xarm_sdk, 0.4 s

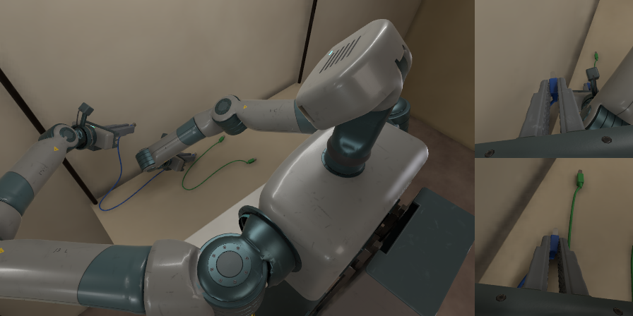R 668 -83 20, 13 -72 -68, -99 -17 0, 12. L 715 102 293, 28 -76 -58, -94 -35 0, 12. Base. Camera -31 335 997, 44 -44 -78, -71 -70 0
right.set_servo_cartesian([667.8, -82.6, 19.6, -179.8, -47.0, -80.4])
right.set_gripper_position(80)
left.set_servo_cartesian([715.2, 102.3, 292.7, -179.9, -54.3, -69.6])
left.set_gripper_position(79)
base.move(0.0, 0.0, 0.0)

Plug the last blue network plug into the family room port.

right.set_servo_cartesian([667.8, -85.0, 27.8, -179.8, -46.9, -80.4])
right.set_gripper_position(0)
left.set_servo_cartesian([714.3, 107.4, 301.7, -181.6, -54.2, -67.2])
left.set_gripper_position(0)
base.move(0.1, 0.0, 0.0)
